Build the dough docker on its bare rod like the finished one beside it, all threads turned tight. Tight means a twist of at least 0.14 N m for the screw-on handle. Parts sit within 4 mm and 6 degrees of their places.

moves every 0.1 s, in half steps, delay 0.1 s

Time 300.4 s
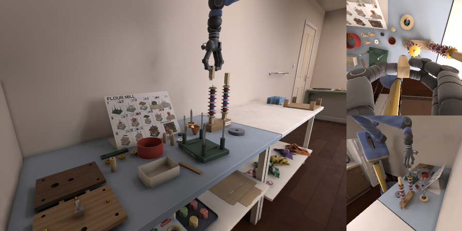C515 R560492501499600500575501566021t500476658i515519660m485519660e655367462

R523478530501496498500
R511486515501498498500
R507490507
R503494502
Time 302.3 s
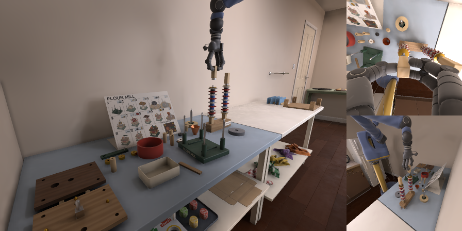C515 R564495509500600500573500569021t500476658i515519660m485519660e655366461

R498530499e490530518
R499522497e493526514
R499514497e490518510
R499508497e490510508
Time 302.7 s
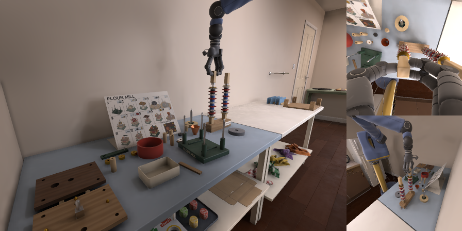C515 R563501509500600500573500569021t500476658i515519660m485519660e654370463

R499506497
R499504497
R499502497
R501502498
R501502498
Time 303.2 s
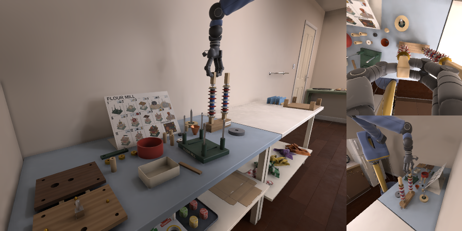C515 R563503509500600500573500569021t500476658i515519660m485519660e653371464

hold
hold
R501502496500536500500
R502502494500572500500
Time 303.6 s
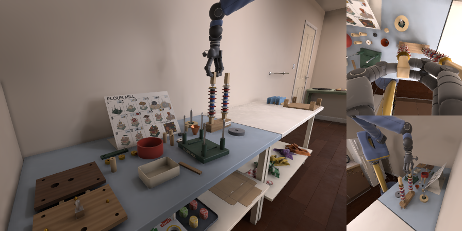C515 R563503509500600500575500567020t500476658i515519660m485519660e653371464

R502502494500592500500e513542516
R501502496500598500500
R499502494500600500500e509544516
R499502494501600498500
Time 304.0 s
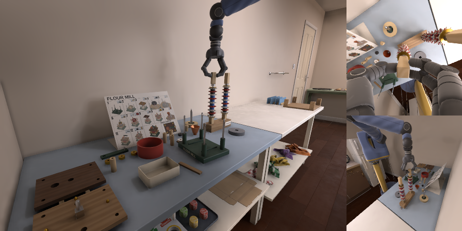C515 R564503509500600500600500506020t500476658i515518660m485519660e657377466

R497500493501598498500e501542516
R497500493500598500500
R498502496500600500500
R499500494500600500500e498538513
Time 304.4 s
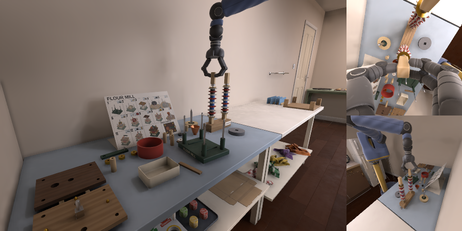C515 R563503508500600500573500431020t500476658i515518660m485519660e660385468

R496500495500600500500
R496502495500600500500e494536513
R496500495498600499500
R496500495498600499500e494538513
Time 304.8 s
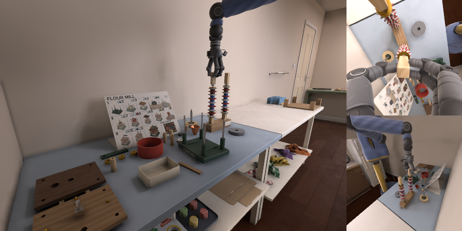C515 R563503508499600500509500400020t500476658i515518660m485519660e662391469

R497502498500600500500
R496500499501600498500
R497500498499600497500e489532512
R497500498500600500500
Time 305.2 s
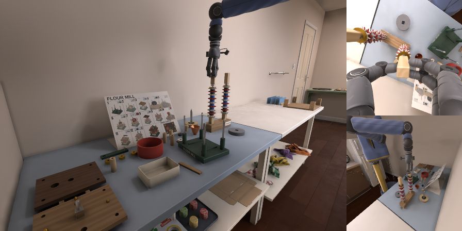C515 R562503508500600500448500415020t500476658i515518660m485519660e662396470

R497500501500598500500
R498500499500598500500e489528509
R498500499500600500500
R498500499500600500500
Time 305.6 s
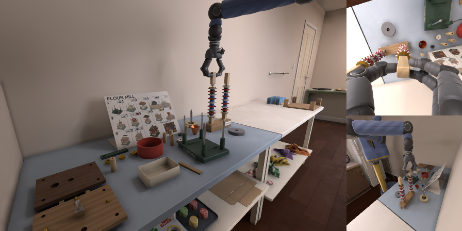C515 R562503509499600500402499479020t500476658i515519660m485519660e663402472

R498500499500600500500
R500500500498600499500
R500500500498600499500
R500500500501600498500e489506505
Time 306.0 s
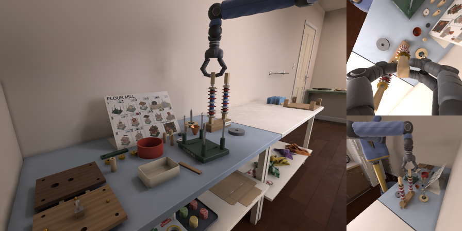C515 R562503509500600499413500549020t500476658i515519660m485519660e663405472

R500500500501600498500e491500503
R503500499500596500500
R503500499500592500500i500495497m500495498e493504503
R501500498500566500500t500503499i500497499m500498499
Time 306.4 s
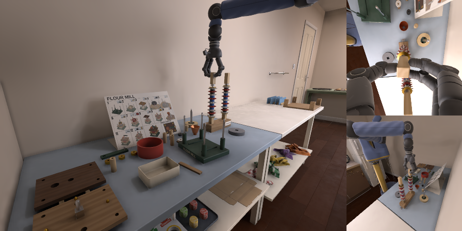C515 R562503509500600500465500594020t500476658i515519660m485519660e663405472

Rt500499500i500500501m500501500
R499500497500506500500t500498500i500502500m500502500
Rt500497500i500503500m500503500
Rt500496500i500504500m500504500
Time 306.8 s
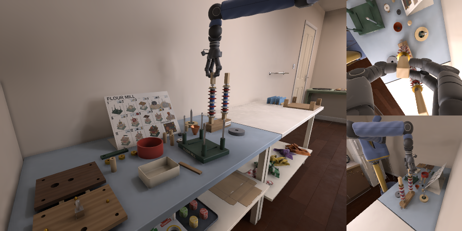C515 R563504509500600500477500597024t500474658i515520660m485520660e663405472

Rt500491500i500511500m500511500
Rt500493500
Rt500497500m500507500
hold
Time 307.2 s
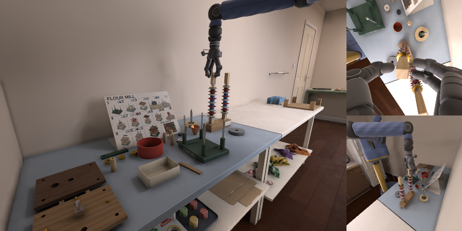C515 R562504509500600500477500597041t500466658i515530660m485530660e663405472

hold
hold
R499498497500478500500
R499498497500452500500
R499496497500426500500
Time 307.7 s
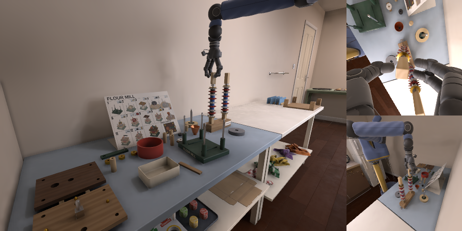C515 R562504510500600500467500594042t500467658i515531660m485531660e663404472

R501496496500410500500
R501498496502404501500e491484499
R502498497500402500500
R499498497500402500500
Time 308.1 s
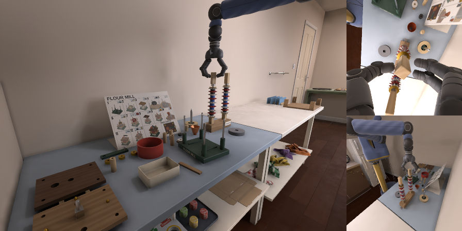C515 R563504509500600500416500555042t500467658i515531660m485531660e663399471

R499498497500402500500e488480499
R501498496499402502500
R502496497499402502500
R502496497500402500500e487480498
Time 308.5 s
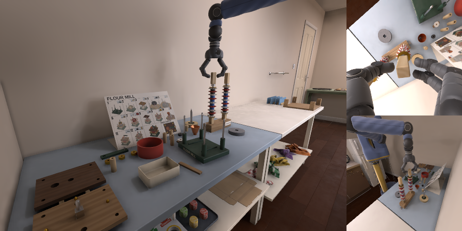C515 R563504509500600500401500485042t500467658i515531660m485531660e662394470

R502498497500402500500
R499498497500402500500
R499496497500402500500e485476497
R501496496500402500500
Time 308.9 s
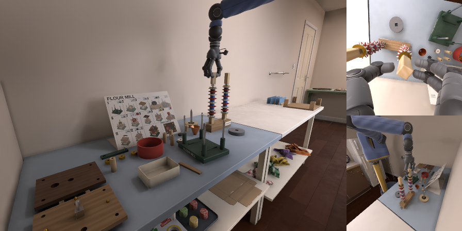C515 R563504509500600500443500418042t500467658i515531660m485531660e660387469

R501498496499402502500
R499498497499402502500e483476496
R501498498502402501500
R501496498502400501500
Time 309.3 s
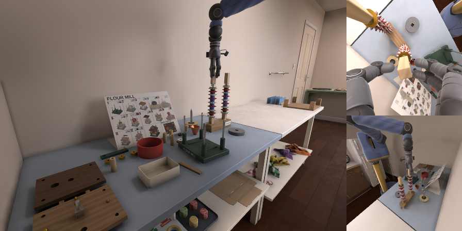C515 R563504509500600500503500400042t500467658i515531660m485531660e658382467

R501496496500398500500e479472495
R501496496499398502500
R502498497499398502500
R502498497500398500500e475472495
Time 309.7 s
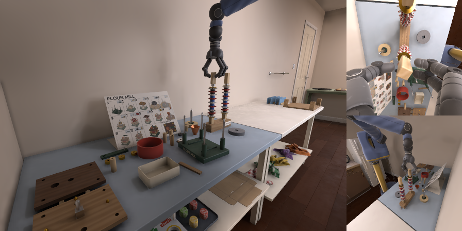C515 R563504509500600500570500429042t500467658i515531660m485531660e655374465

R501498496502398501500
R499496497501398503500
R501496498499398502500e470472491
R502496497500398500500
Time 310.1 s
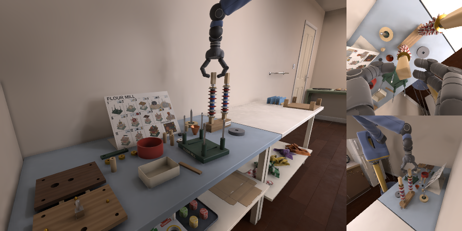C515 R563504509500600500600500496042t500467658i515531660m485531660e651366462

R502498497500398500500e467474492
R502496497500400500500
R502498497499414502500
R501498498499434502500
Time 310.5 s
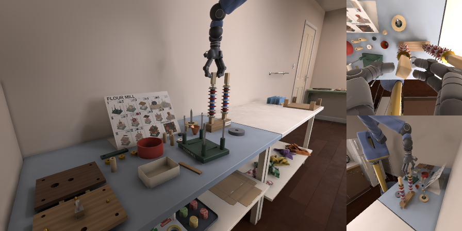C515 R563504509500600500576500565042t500467658i515531660m485531660e645359459

R501498498500462500500
R501496498502486501500
hold
R502496497
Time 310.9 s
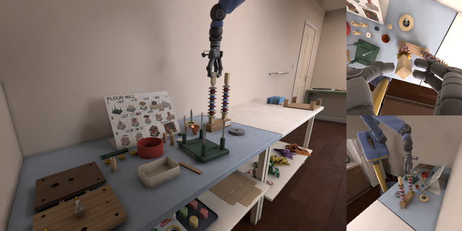C515 R563504509500600500559500581042t500467658i515531660m485531660e642355457

hold
hold
Rt500509500i500492500m500492500
Rt500514500i500488500m500488500
Ri500488500m500488500
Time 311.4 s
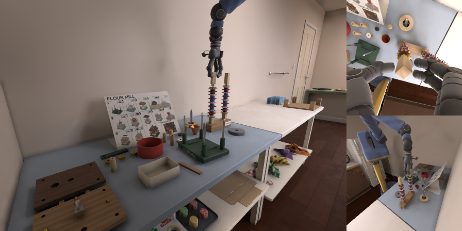C515 R563504509500600500559500581035t500471659i515528660m485528660e642355457

Rt500499499i500500499m500500499
Rt500498499i500501499m500501499
Rt500501498i500499498m500499498
R499498497500520500500t500506497i500495498m500495498e500520514
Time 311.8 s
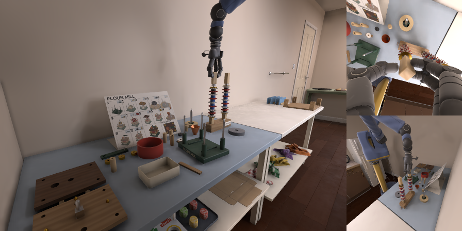C515 R563504509500600500559500581026t500475658i515523660m485523660e642355457

R499498497500558500500t500506498
R501496498500588500500t500504499m500496499e520544524
R501496498500600500500t500504499i500497499m500495499
R501498498500604500500
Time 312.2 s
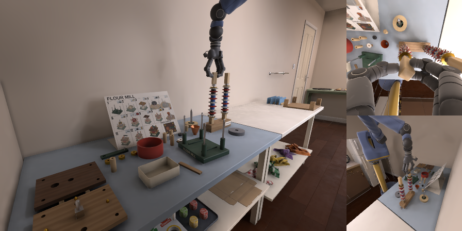C515 R563504509500600500584500554021t500478657i515520659m485522659e646359459

R501498496501604498500i500497499m500495498e514548522
R499498497501602498500t500506498i500496499m500494498
R499498497501602498500
R501498498498602499500m500493498e509544518
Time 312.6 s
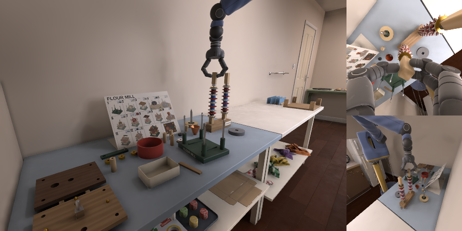C515 R563504509499600500598501481020t500478658i515520659m485521659e652367463

R499498497500602500500
R499498497501604498500
R499498497501604498500e504546519
R499498497499602497500
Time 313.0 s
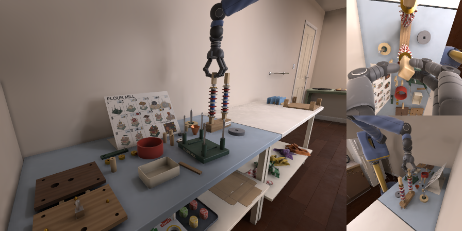C515 R563504509499600500558500419020t500478658i515520659m485521660e656375465

R499498497498602499500
R499498497500600500500
R499498497501598498500e500540514
R499498497499598497500
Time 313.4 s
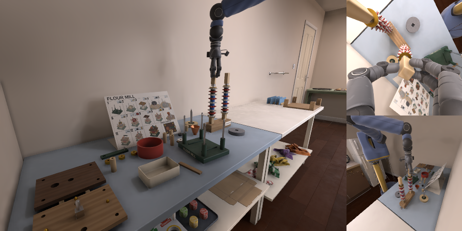C515 R563504509499600500478500402020t500478658i515520659m485521660e660384468

R499498497498598499500
R499498497500598500500e499536512
R499498497501598498500
R498498496500598500500
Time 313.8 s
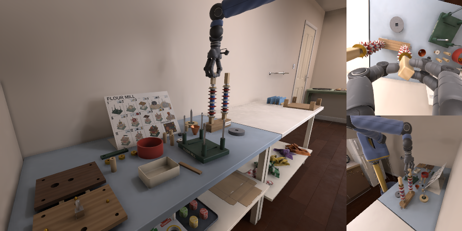C515 R564504509499600500425500434020t500478658i515520659m485521660e662389469

R498498496500600500500t500507497i500496499m500492497e495534511
R499498497498600499500
R499498497498598499500
R499498497500598500500e496530509
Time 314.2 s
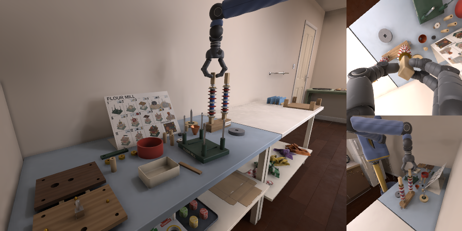C515 R563504508500600500400500501020t500478658i515519660m485521660e663395470

R499498497500598500500
R499498497500598500500
R501498498501598498500e492528509
R498498499500598500500
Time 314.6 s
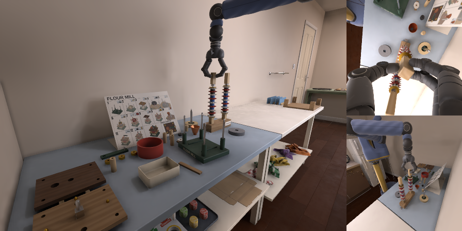C515 R564504508500600500426500567020t500478658i515519660m485521660e664400471

R498498499500576500500t500504498i500498499m500496498
R499498497500538500500t500500499i500499500m500499500
Rt500498500i500502500m500502500
Rt500497500i500503500m500503500
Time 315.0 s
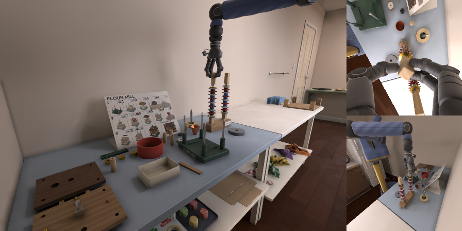C515 R563504509500600500470500595020t500478658i515519660m485521660e664403472

Rt500496500i500505500m500505500
Rt500492500i500509500m500508500
Rt500492501i500510500m500508500
hold
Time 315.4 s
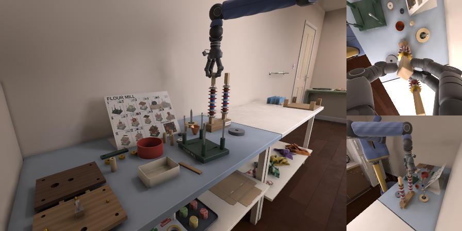C515 R563504509500600500470500595033t500471658i515526660m485527660e665403472

Rt500497500
hold
hold
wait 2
R499498497500458500500e488500504
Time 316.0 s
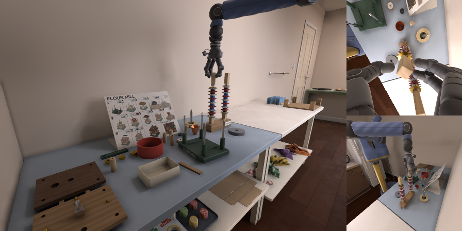C515 R563504509500600500470500595042t500467658i515532660m485531660e665403472

R499498497500418500500
R499496497500402500500
R499496497500402500500e487484501
R499496497500402500500
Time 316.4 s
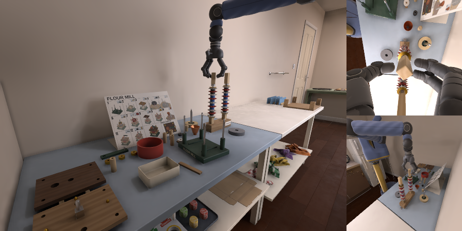C515 R563504509500600500423500564042t500467658i515532660m485531660e664399471

R499498497500402500500
R501498498500402500500
R499498497499402502500e488484499
R501496498499402502500
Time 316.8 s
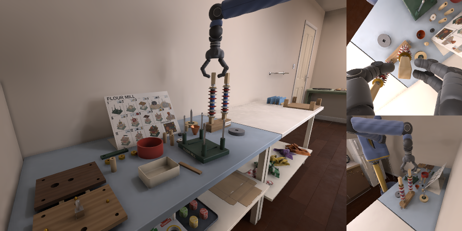C515 R563504509500600500400500506042t500467658i515532660m485531660e662395470

R501496498502402501500
R502496497502402501500e482474498
R501498496500402500500
R499498497500402500500e481482499
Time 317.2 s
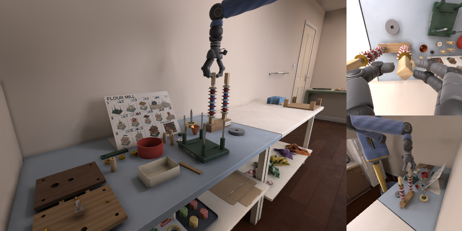C515 R564504509500600500427500431042t500467658i515532660m485531660e661388469

R499498497500402500500
R499498497500402500500
R499496497499402502500e479476498
R499496497499400502500
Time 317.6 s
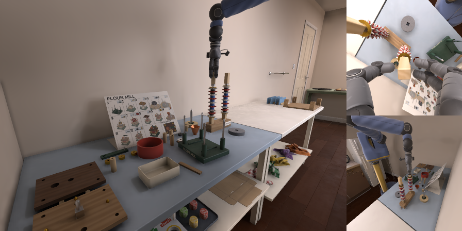C515 R563504509500600500482500402042t500467658i515532660m485531660e659383467

R501498498502398501500
R501498496502398501500e479474495
R501496496500398500500
R501496498499398502500
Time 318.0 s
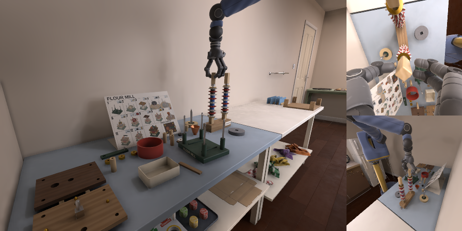C515 R563504509500600500554500416042t500467658i515532660m485531660e656376466

R498498499499398502500e475474495
R499498497499398502500
R499496497502396501500
R501496498502396501500e471470492
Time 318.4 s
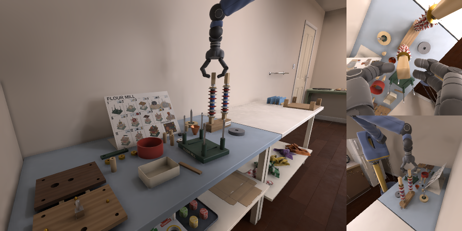C515 R563504509500600499599500485042t500467658i515532660m485531660e650366462

R502496497499398502500
R502498497499398502500
R501498498500396500500e464472490
R499496497500400500500
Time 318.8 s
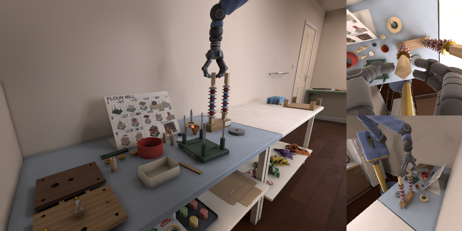C515 R563504509500600500587500549042t500467658i515532660m485531660e646360460

R499496497500434500500
hold
hold
hold
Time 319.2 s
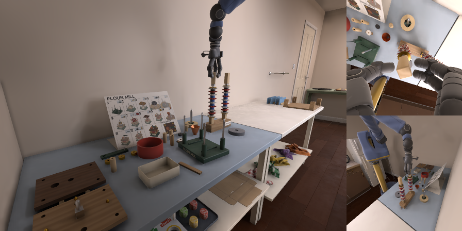C515 R563504508501600500554500584042t500467658i515532660m485531660e642355458

hold
hold
R502498497
hold
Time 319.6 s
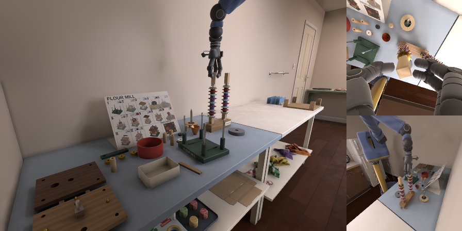C515 R563504509500600500554500584042t500467658i515532660m485531660e642355458

R503496499
hold
hold
Rt500506500i500497500m500496500
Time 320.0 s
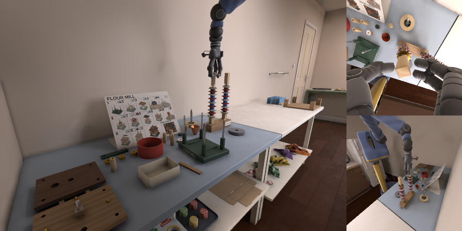C515 R564504509500600500554500584042t500467658i515532660m485531660e642355458

Rt500514500i500488500m500488500
Rm500488500
Rt500506500i500493500m500493500
Rt500497499i500501499m500500499
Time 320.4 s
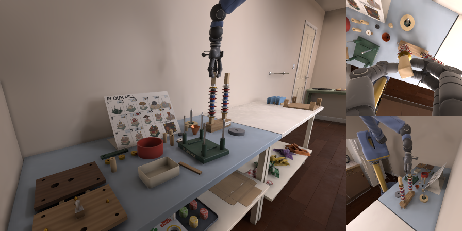C515 R564504509500600500554500584021t500478659i515522660m485521660e642355458

Rt500499498i500500498m500500498
Rt500502497i500498498m500498498
Rt500507497i500495498m500495498
Ri500495499
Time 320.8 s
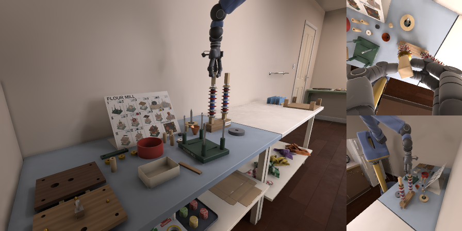C515 R564504509500600500554500584021t500478657i515522659m485520659e642355458

Rt500505499i500495499m500496499
R499498497500504500500i500494499
R499498497500538500500t500505498i500493498
R499498497500578500500t500506498e521540522
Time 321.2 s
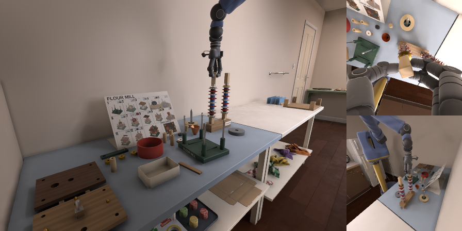C515 R564504509500600500558500582018t500479657i515522659m485517658e642355458

R501498498500600500500i500493498m500498500
R501498498500604500500
R499500497501602498500e519548522
R499500497501602498500i500492497m500497499
